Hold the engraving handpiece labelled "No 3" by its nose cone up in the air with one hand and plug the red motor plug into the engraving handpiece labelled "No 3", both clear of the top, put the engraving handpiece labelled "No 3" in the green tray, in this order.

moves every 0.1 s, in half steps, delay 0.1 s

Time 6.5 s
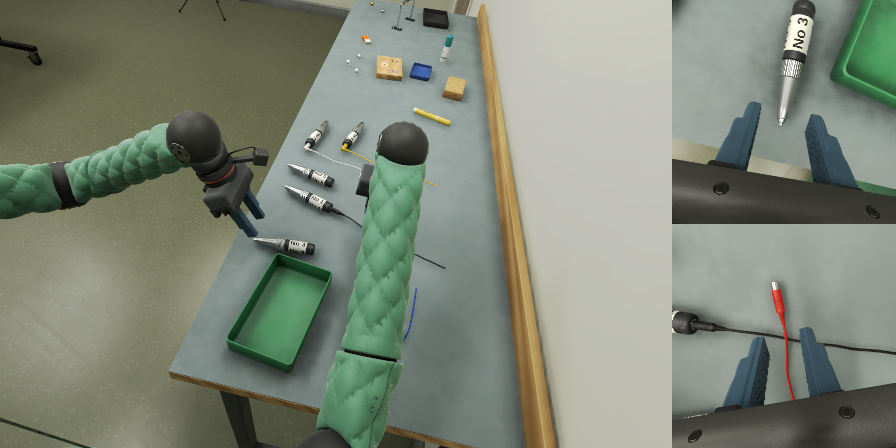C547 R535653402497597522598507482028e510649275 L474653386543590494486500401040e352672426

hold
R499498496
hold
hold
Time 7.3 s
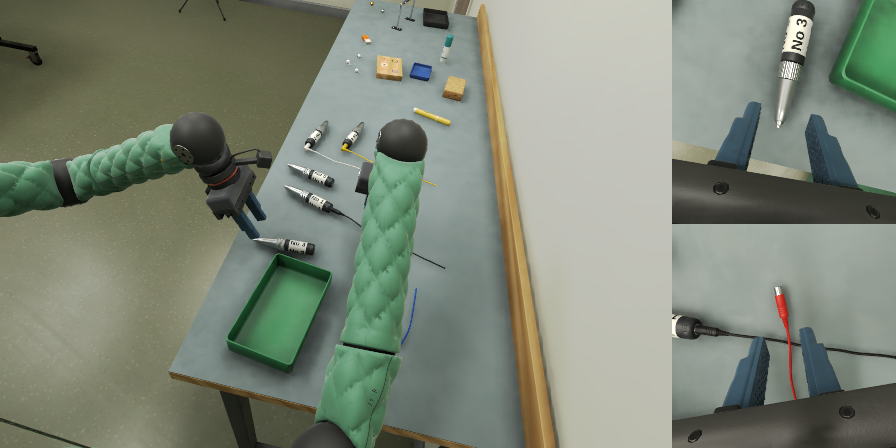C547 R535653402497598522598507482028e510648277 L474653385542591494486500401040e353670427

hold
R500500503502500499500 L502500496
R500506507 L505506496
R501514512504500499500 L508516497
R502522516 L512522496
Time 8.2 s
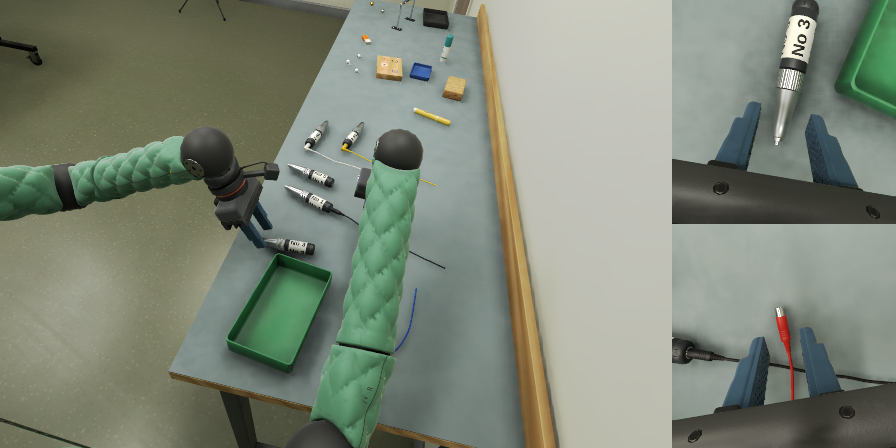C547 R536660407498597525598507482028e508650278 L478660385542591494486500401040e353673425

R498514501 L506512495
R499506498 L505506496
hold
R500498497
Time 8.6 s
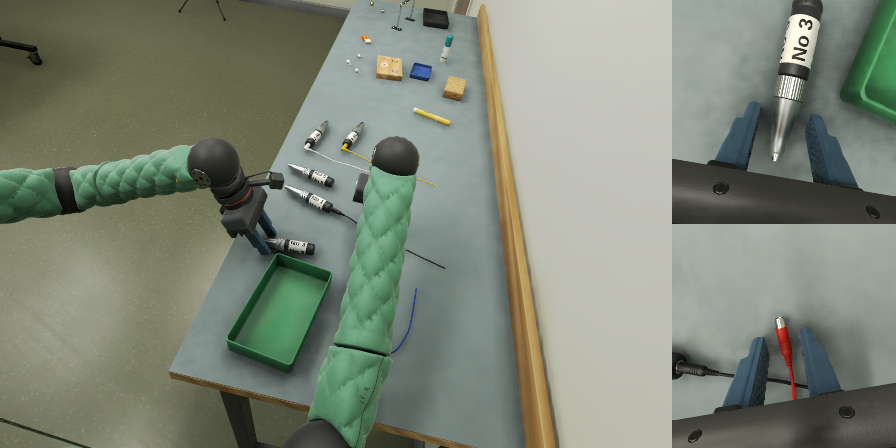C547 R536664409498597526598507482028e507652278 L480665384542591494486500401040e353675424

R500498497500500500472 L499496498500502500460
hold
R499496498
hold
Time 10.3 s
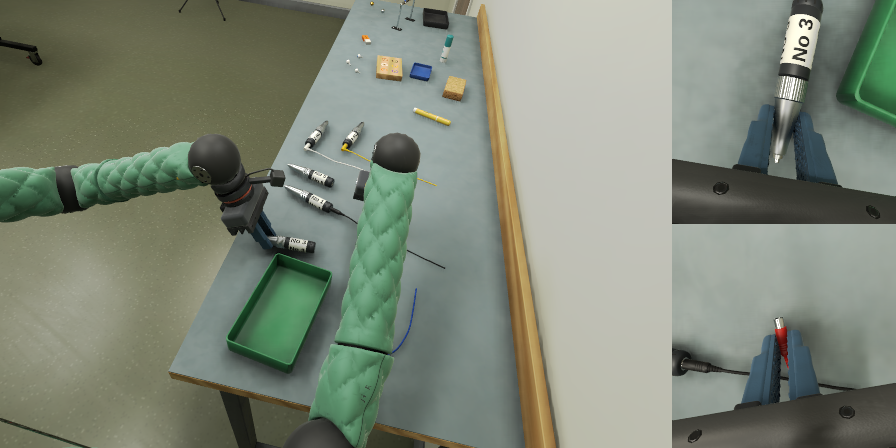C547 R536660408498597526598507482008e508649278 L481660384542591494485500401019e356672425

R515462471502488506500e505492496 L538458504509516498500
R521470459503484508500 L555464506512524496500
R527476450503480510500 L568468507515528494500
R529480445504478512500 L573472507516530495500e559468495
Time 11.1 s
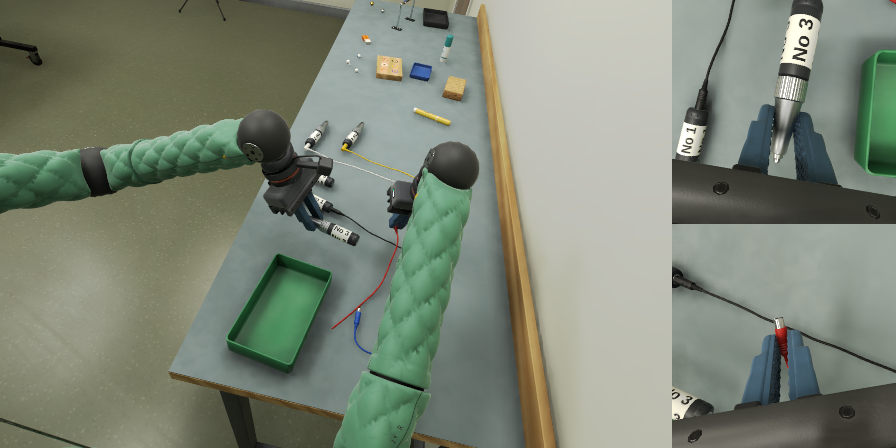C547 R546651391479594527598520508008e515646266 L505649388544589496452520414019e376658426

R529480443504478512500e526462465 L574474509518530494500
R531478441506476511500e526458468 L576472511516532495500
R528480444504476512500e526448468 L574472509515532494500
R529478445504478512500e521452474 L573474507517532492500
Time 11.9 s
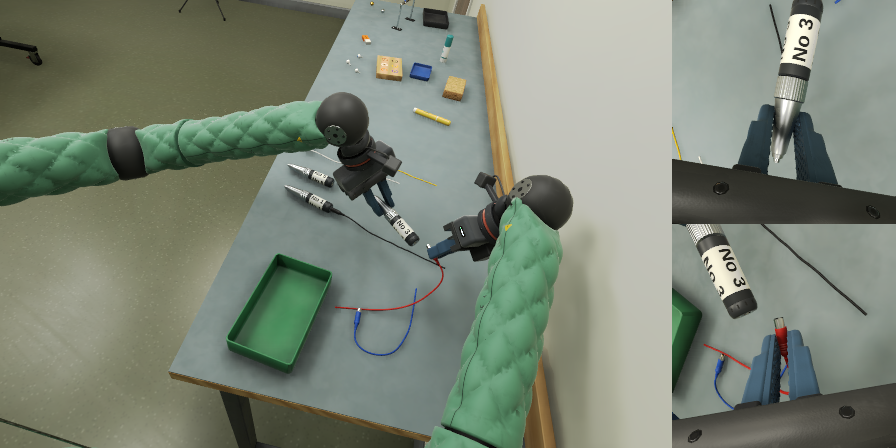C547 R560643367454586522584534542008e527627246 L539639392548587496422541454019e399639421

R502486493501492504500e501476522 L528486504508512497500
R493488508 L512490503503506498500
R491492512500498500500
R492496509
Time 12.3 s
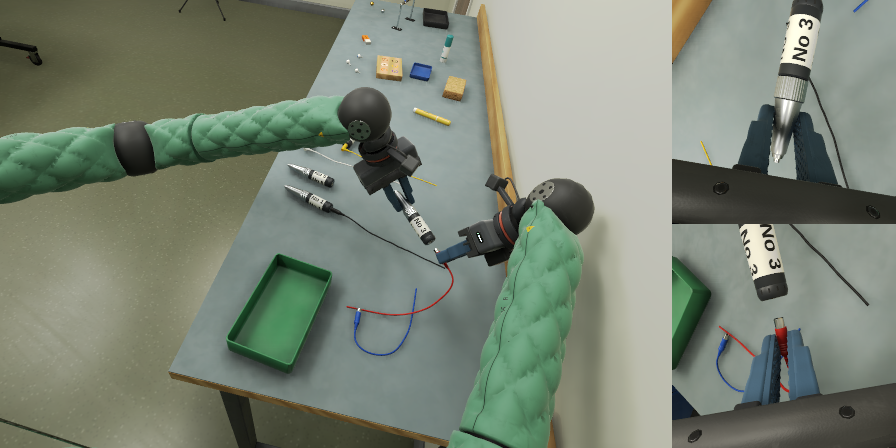C547 R562641364449584519579537549008e528622245 L547637393550587496418545465019e404634419

L497496500
R497496500 L499496498
hold
R497496500
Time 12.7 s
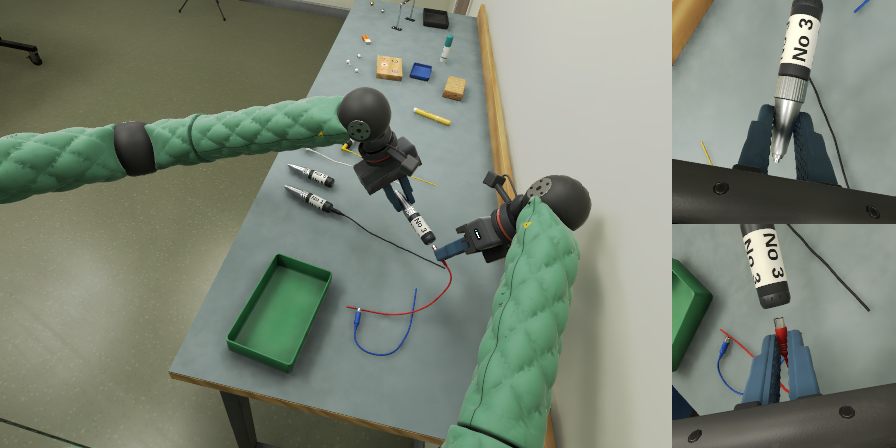C547 R561641365449584519579537549008e528622246 L547637393550587496418545465019e404635419

hold
R496496501 L494494502
R494496502 L494494505
R494496502
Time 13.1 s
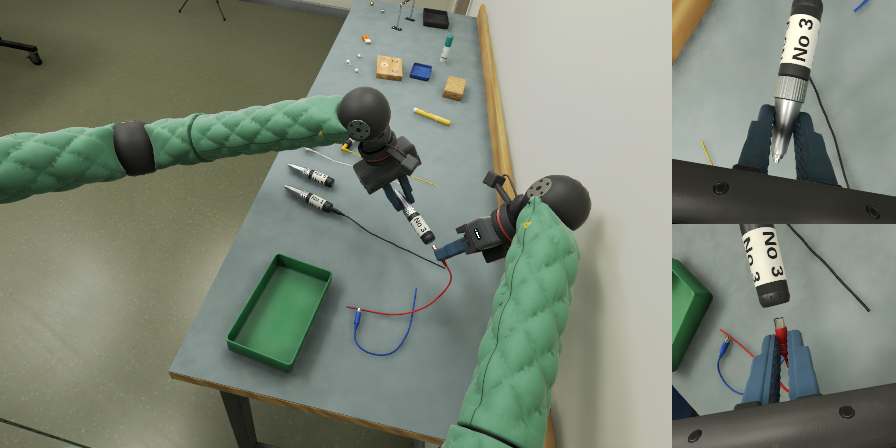C547 R561641365449584519579537550008e528622246 L547637393550587496418545465019e404634420

L496496501
R496496501
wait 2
R497496502
hold
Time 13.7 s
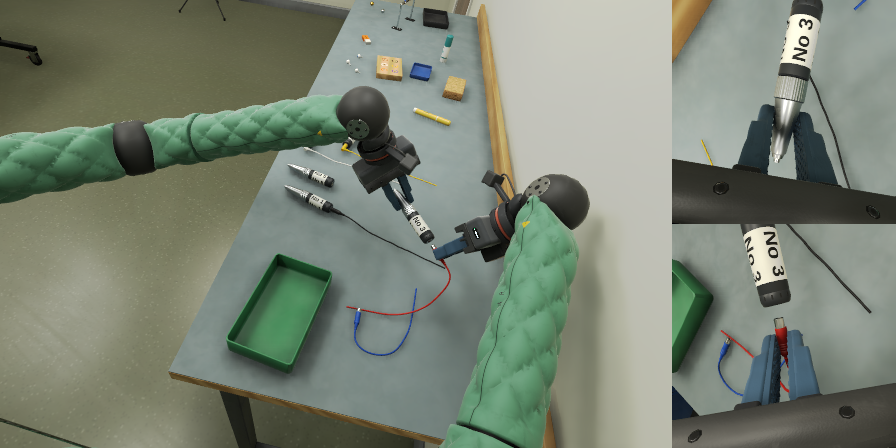C547 R561641365449584519579537549008e528622246 L547637393550587496418545465019e403635420

R496496505502498499500
R496494508
R494494509
R492494509
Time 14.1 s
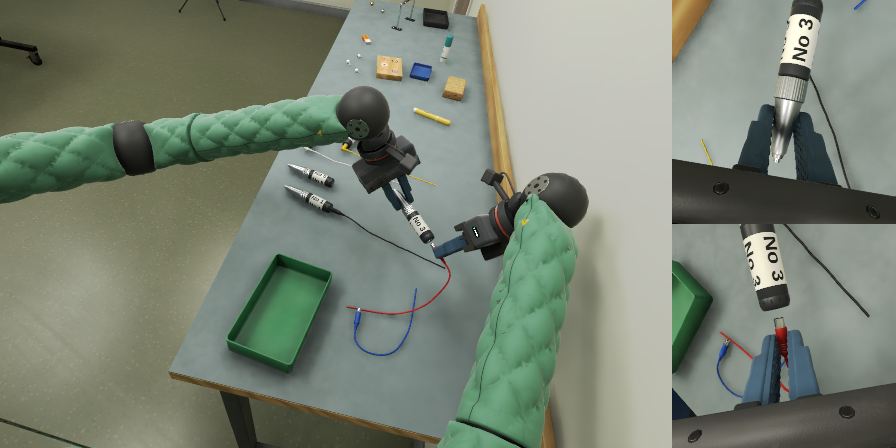C547 R561640366449584519578536550008e528622247 L547637393550587496418545465019e403635420

R493494508500498500500
R494494505
R494496505
R495494506
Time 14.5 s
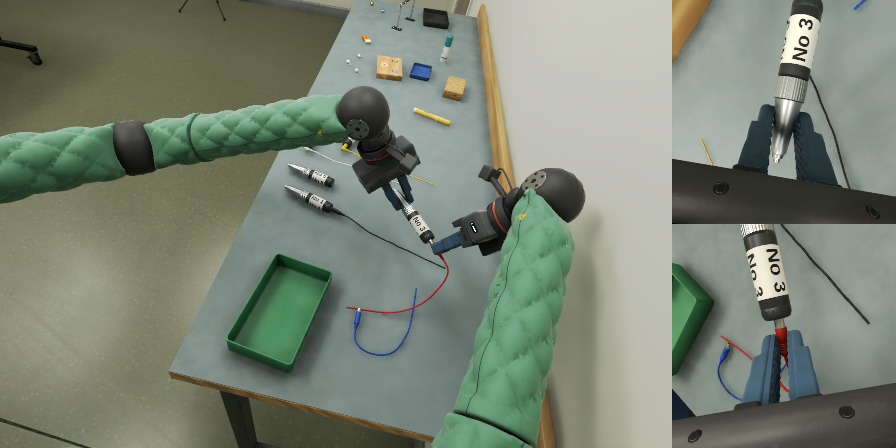C547 R560640368449584518578536551008e528621249 L547637393550587496418545465019e403635420

R492494509
R490494510
R490492513502500499500
R488492514 L499496496499502498500
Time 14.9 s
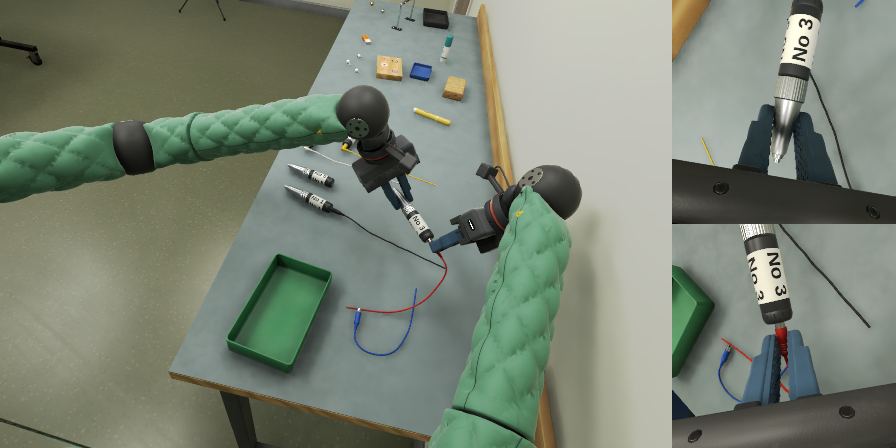C547 R559640369449584518578536551008e527621250 L546637394550587496418545465019e403634420

R488492514
R490492513
L502498489
hold
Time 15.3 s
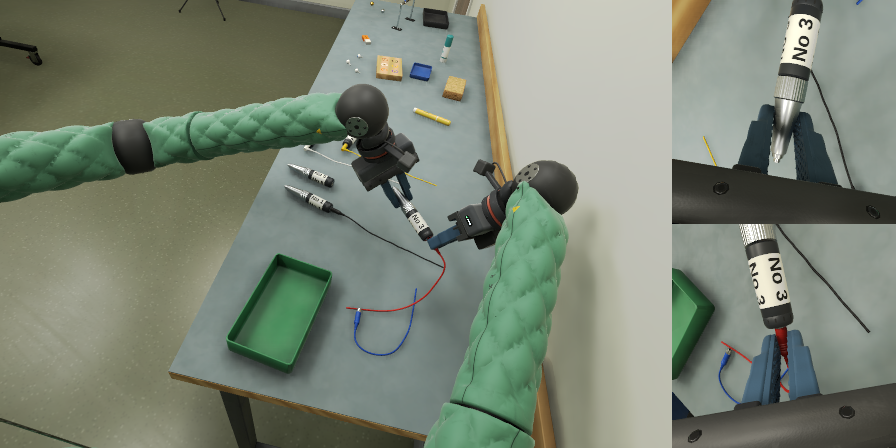C547 R558639371450585518578536551008e527620251 L546636394550587497418546465019e403634420

R490494507
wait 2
R492494506
R494496505
R496496501
R498496497
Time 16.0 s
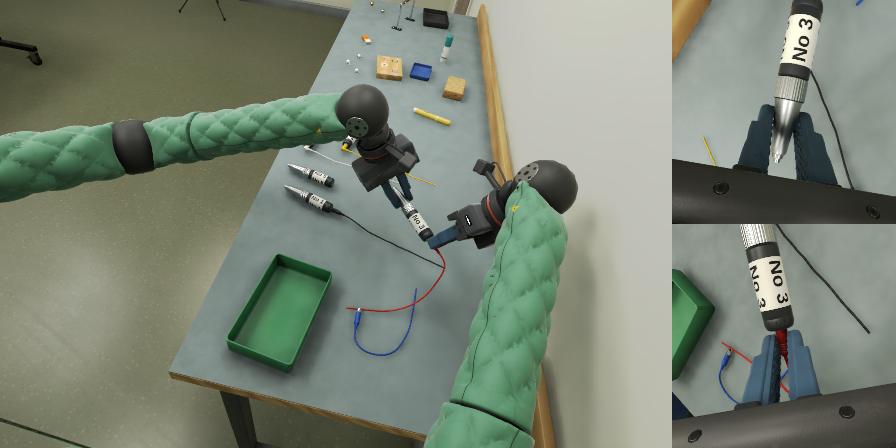C547 R558640371450585518578536551008e527621251 L546636394550587497418546465019e403634420

R498496497
R499496496
hold
hold
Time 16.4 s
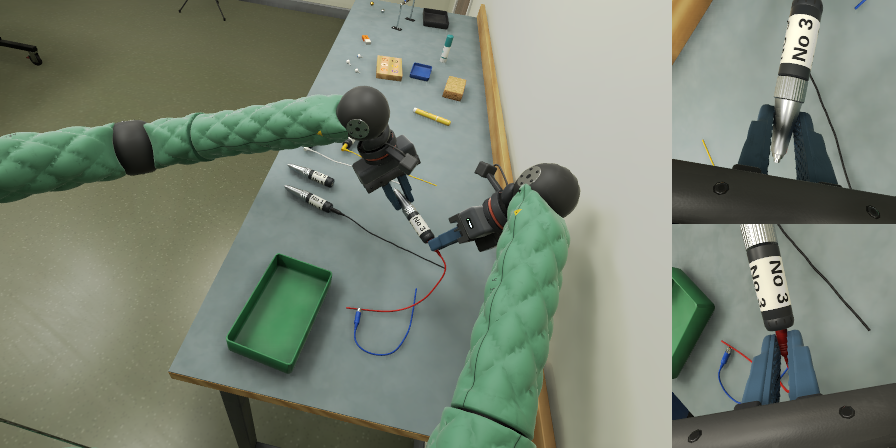C547 R559640370449584518578536551008e527621250 L547637393550586496418546465019e403634420

R497496500
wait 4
R499496498
hold
hold
R497496500500500500520
hold
hold
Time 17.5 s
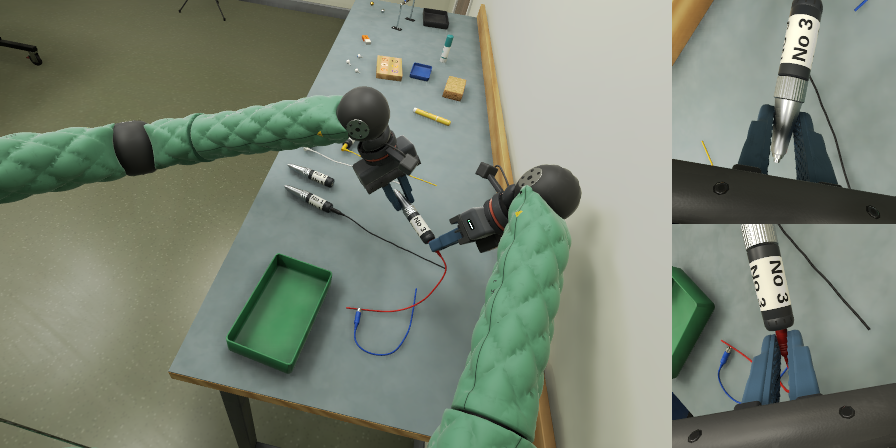C547 R559640369449584519578536551008e527621250 L547637393550586496418546465019e404635420

hold
hold
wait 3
R500490497
R505482496
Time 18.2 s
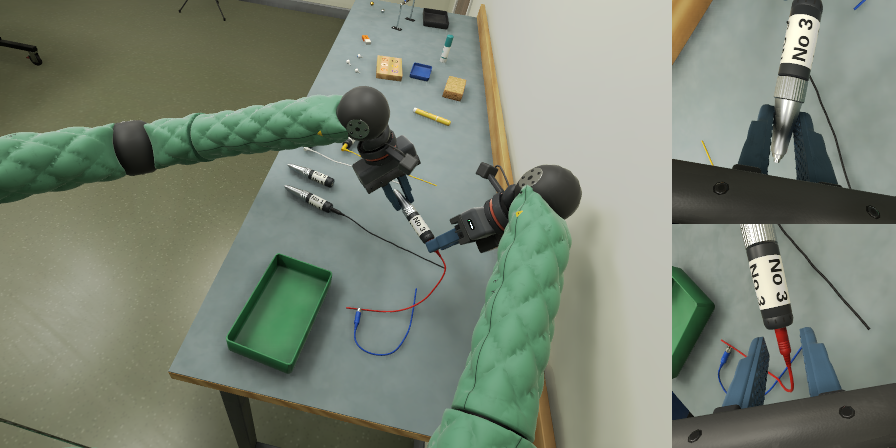C547 R559640369449584519578536551028e527621250 L547637393550587496418546466019e403634420

R512472493e502470519 L492492496498502501500
R517466490e504460515 L484486492497504502500
R518464484e502466513 L470474483496508505500
R517470482 L454464469494512509500
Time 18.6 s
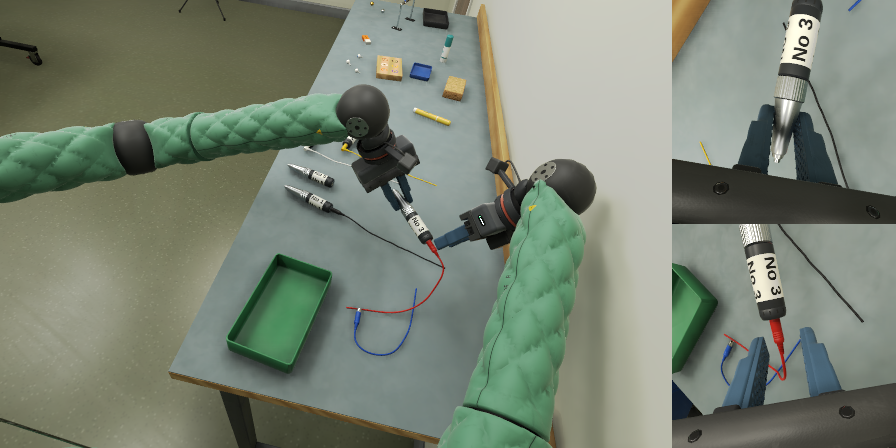C547 R562635368449584519578536551028e529616249 L545636392549587494417544466019e403634420

R516478481 L437460457491518514500
R513484478 L419460446487524520500
R510488477e501484504 L411472442486526521500e496508501
R510488477e503474500 L407486440486526521500e493520498
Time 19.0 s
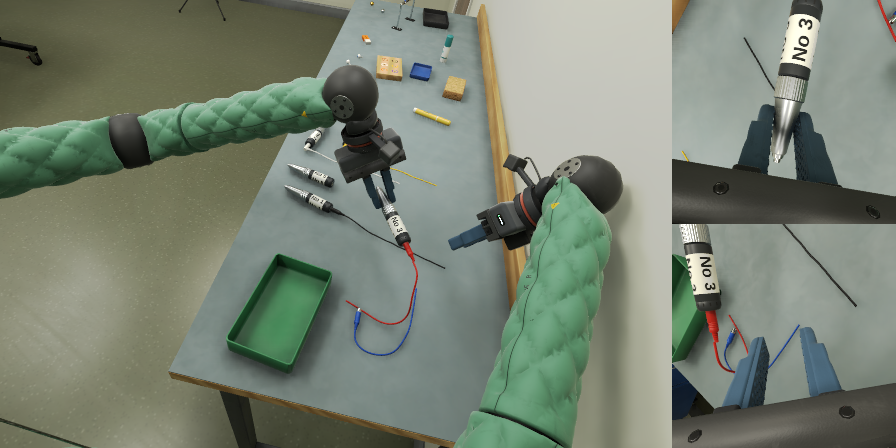C547 R566631363449584519578536551028e530612247 L533629384538591483409534476019e401632423

R513486478e501480504 L409506439486526521500e482510509
R512486479 L409522439486528521500e476498518
R510488480 L411540445486526521500e471496522
R510488480 L419552449487524520500e470506517
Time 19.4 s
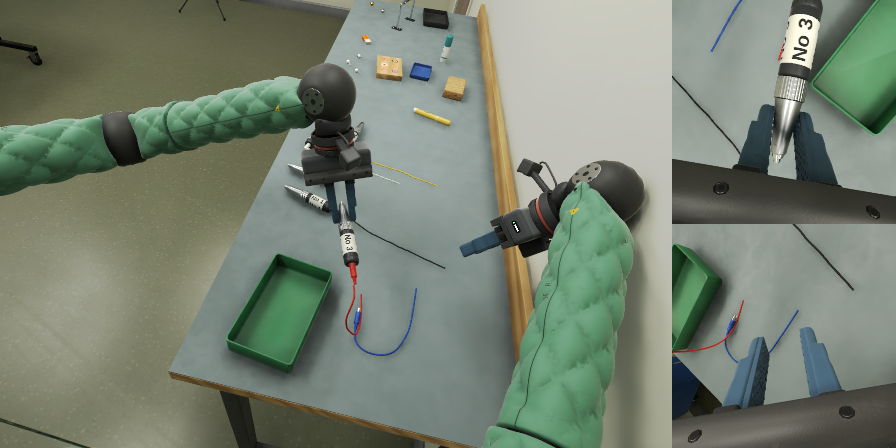C547 R569628359449584519578536552028e531608243 L513630371519593469402518492019e395633426

R513488480 L427560453489522518500e478526504
R516488478 L435564451489520518500e480538497
R517488480 L450558457491516514500e481516504
R517488480 L465544467494512509500e484500509
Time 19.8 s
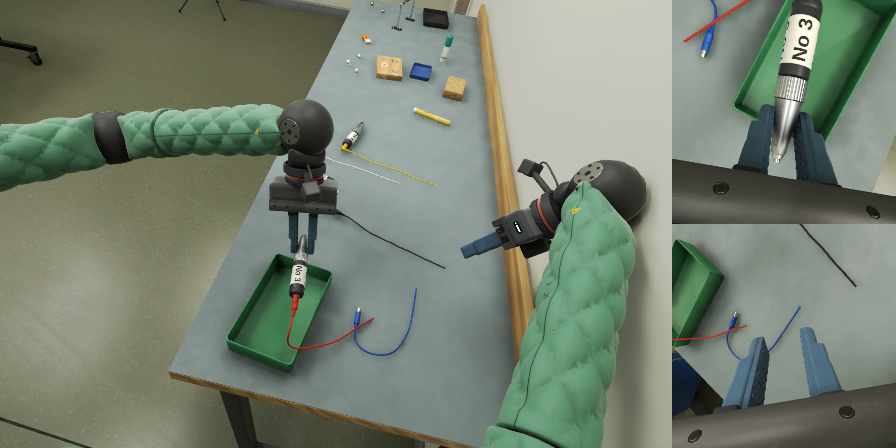C547 R569628358449584517577536552028e531608242 L496643361501591459400504508019e388637429

L482524479496506505500e492502503
hold
hold
L502498493
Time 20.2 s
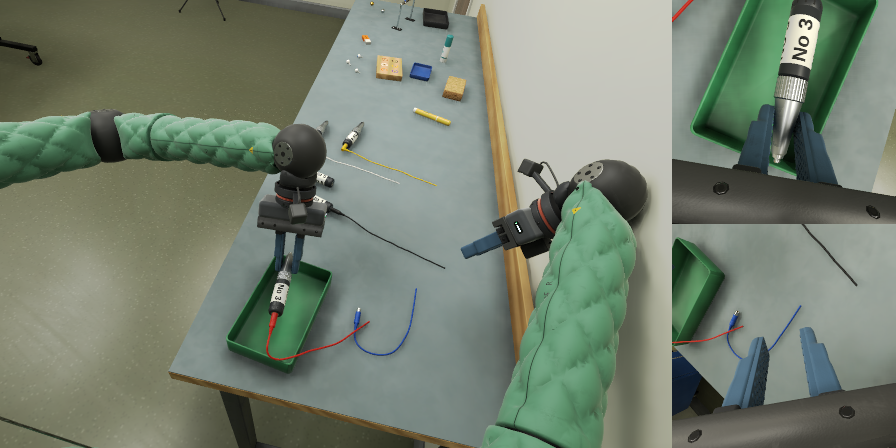C547 R569628358449584517577536552028e531608241 L491649358495590457401500513019e386637431

L501498494
hold
L501498494
L504498492
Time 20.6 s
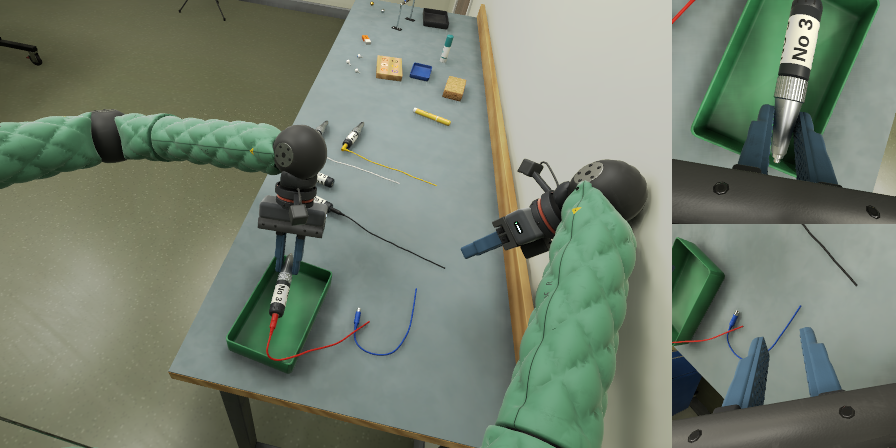C547 R569628358449584517577536552028e531608241 L491650357495590457401500513019e386637430

L504498492
hold
hold
L499502496
L499508496
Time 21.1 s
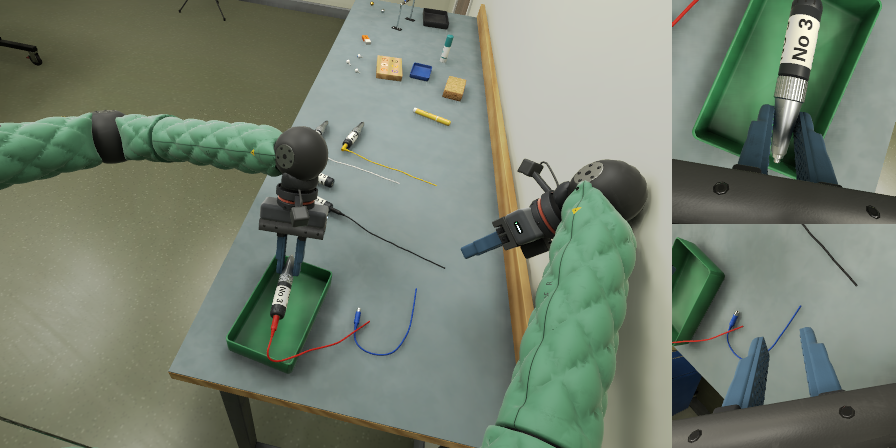C547 R569628358449584517577536552028e531608241 L492650357495590457401500513019e387637430

L501516494
L502524496
L500532497
L499536496
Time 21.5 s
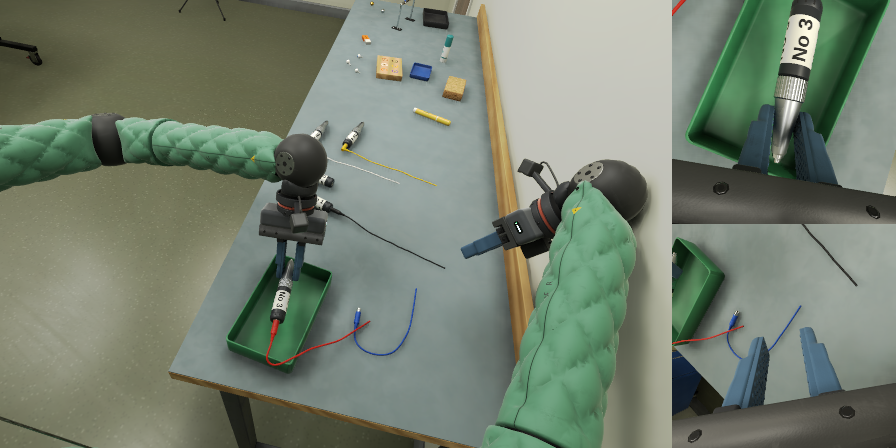C547 R569628358449584517577536552028e531608241 L492654356495590457401500513019e386639430

L499534496
L502526496
L502516496
L499508496
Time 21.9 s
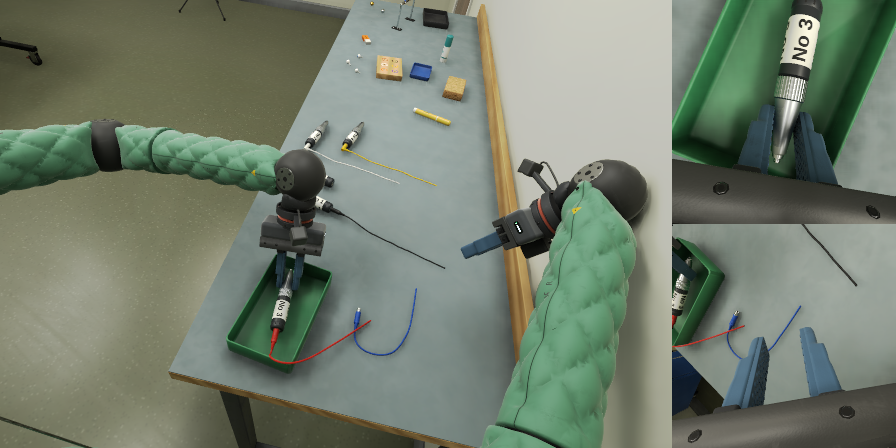C547 R569628358449584517577536552028e531608241 L492663357494590457401500513019e384643429

hold
hold
L502496496
hold
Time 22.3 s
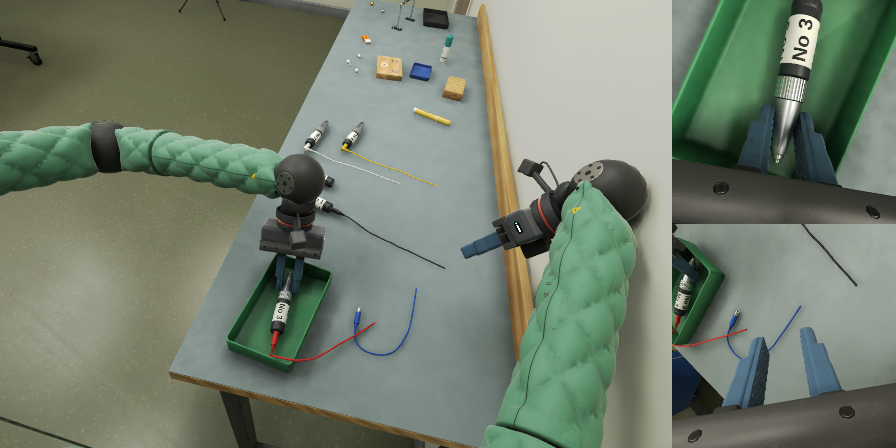C547 R569628358449584517577536552028e531608241 L491663357495590457401500513019e384643429

hold
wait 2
L502494496
hold
hold
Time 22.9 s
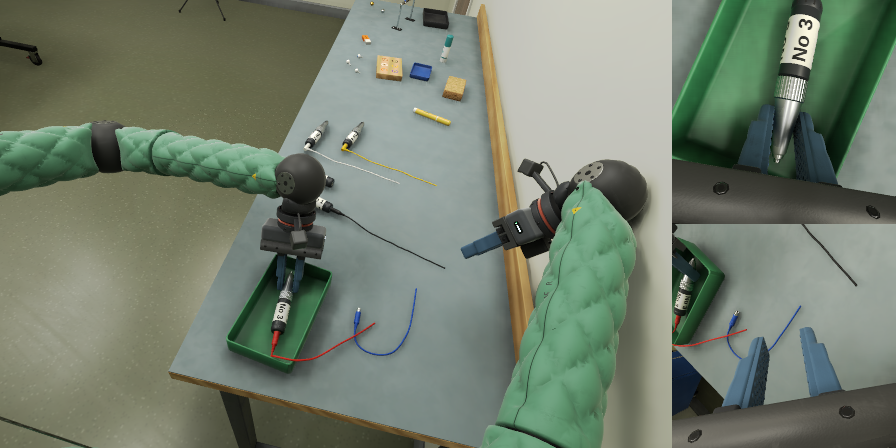C547 R569628358449584517577536552028e531608241 L492663357495590457401500513019e384643429

hold
L499498496500502500521
hold
hold
hold
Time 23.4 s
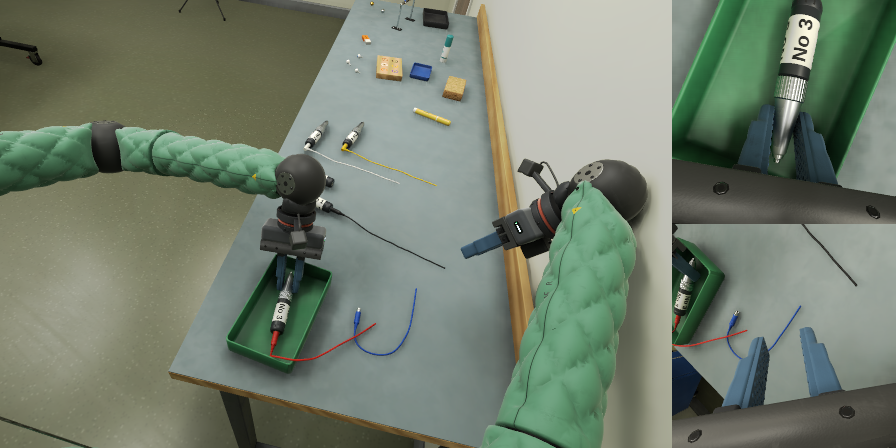C547 R569628358449584517577536552028e531608241 L492663356494590457401500514029e384643429

hold
hold
L502492496
L502482496
L502464499
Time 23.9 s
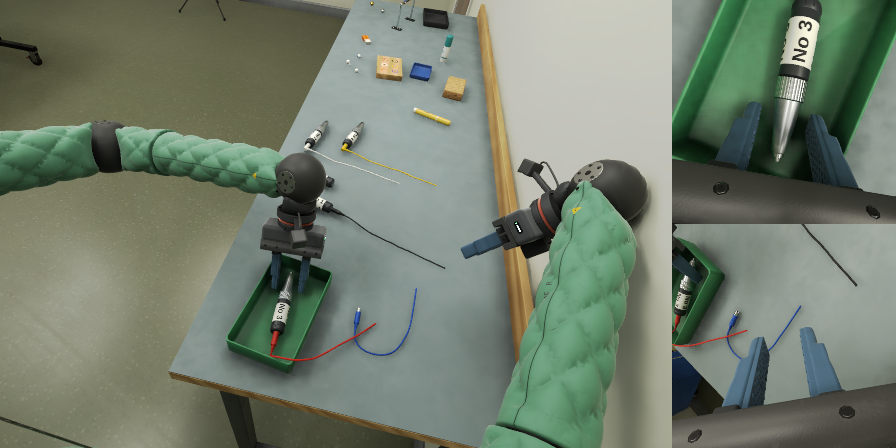C547 R569628358449584517577536552028e531608241 L492662357494590457401500514040e384643429

L501444502
L501426502
L501414502
L501416502
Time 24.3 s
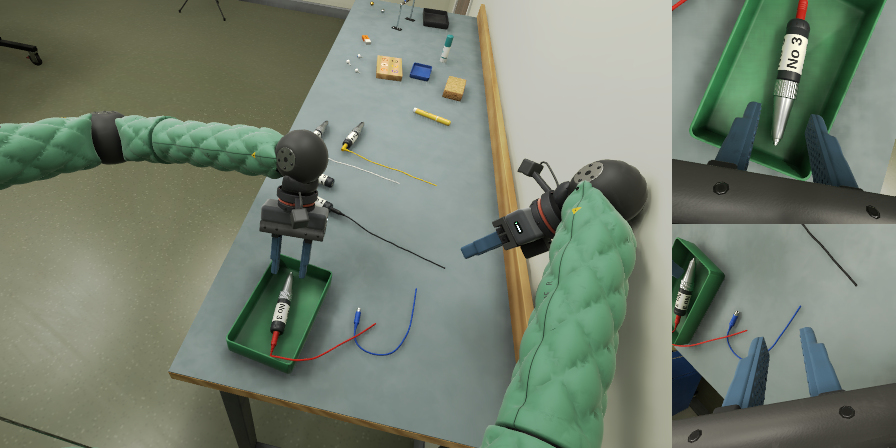C547 R569628358449584517577536552028e531608241 L492650358494590457401500514040e386638430

L501430502
L502452499
L502478496
hold
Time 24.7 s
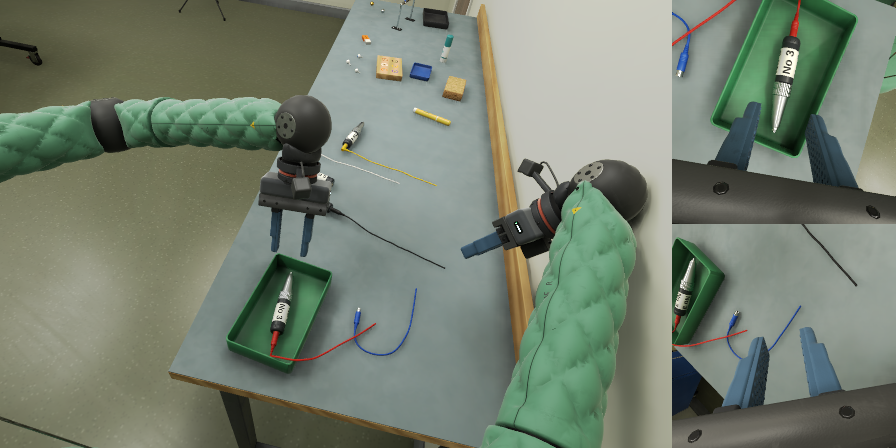C547 R569628358449584517577536552028e531608241 L492637359494590457401500514040e389630431

hold
R510490483
R498490484
R478492491
R458496501 L496496498
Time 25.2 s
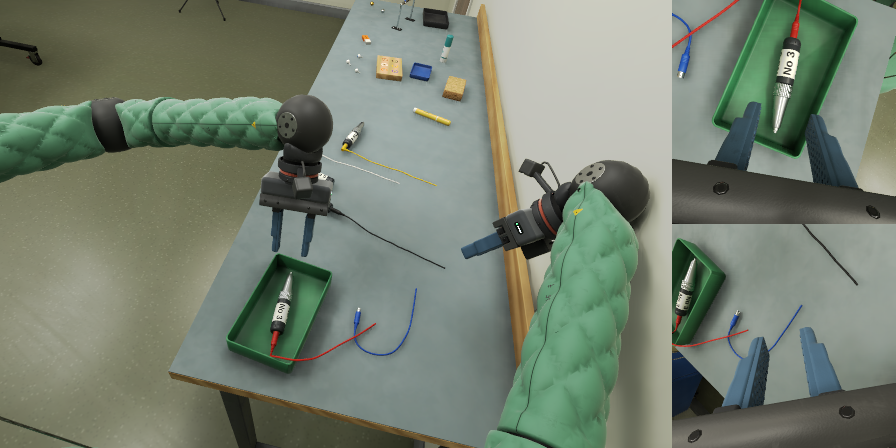C547 R569627356449584518578536552028e531608239 L493637358494590457401500514040e389630431

R446498515 L492496503500498500500
R451494522 L490496510
R468492517 L491496512
hold
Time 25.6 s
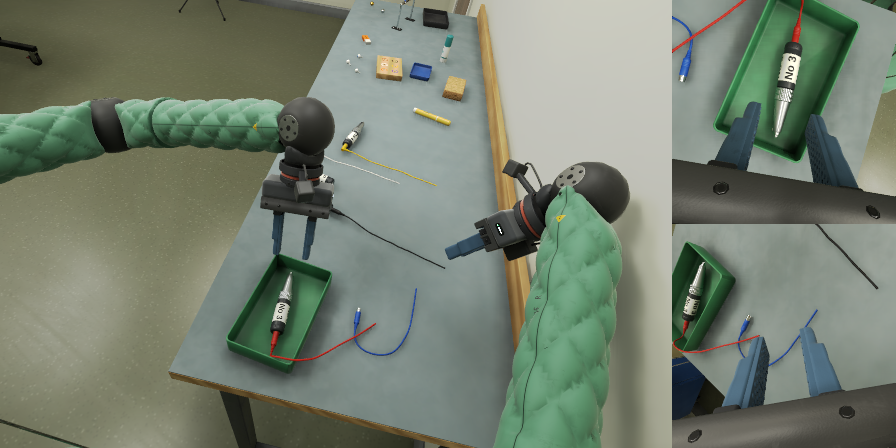C547 R561627357449584519578536551028e531610237 L493637358494590457401500513040e388630432

R499496496
R501498492
R501496494
R499494496
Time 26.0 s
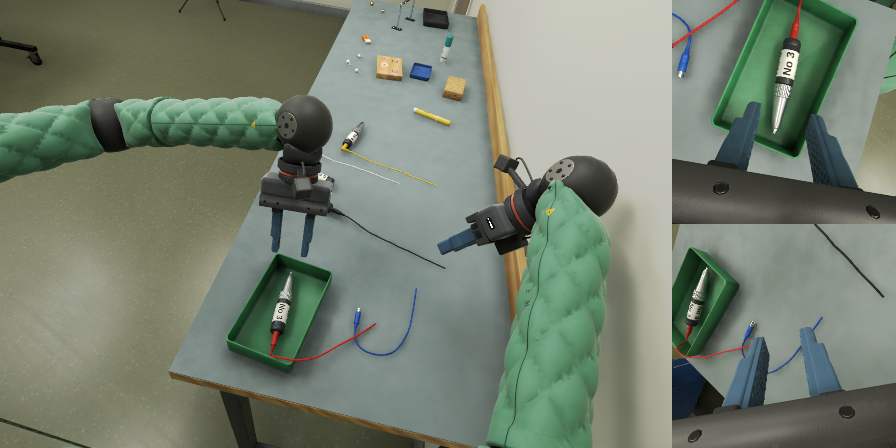C547 R559627358449584519578536551028e531610237 L492637358494590457401500513040e388630432

hold
R496496501
hold
hold
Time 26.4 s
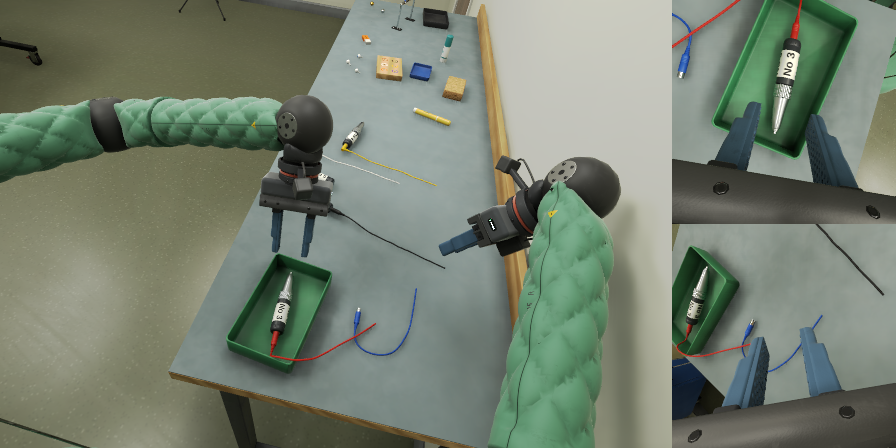C547 R559627358449584519578536551028e531610237 L492637358494590457401500513040e388630432

R497496500
hold
hold
hold
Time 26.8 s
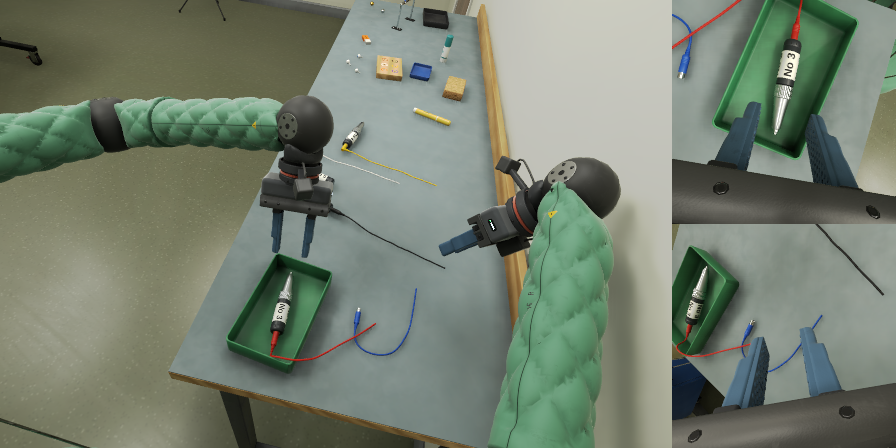C547 R560627358449584519578536551028e531610237 L492637358494590457401500513040e388630432

hold
hold
hold
hold
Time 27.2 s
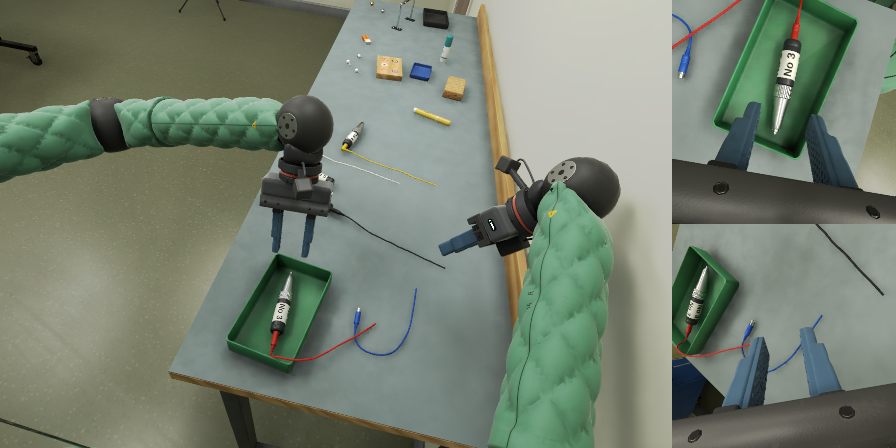C547 R559627358449584519578536551028e531610237 L492637358494590457401500513040e388630432

hold
hold
hold
hold
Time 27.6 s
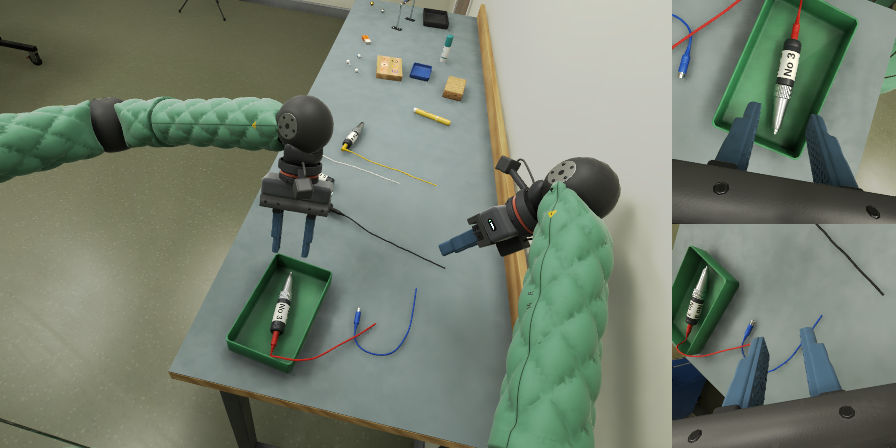C547 R559627358449584519578536551028e531610237 L492637358494590457401500513040e388630432

done
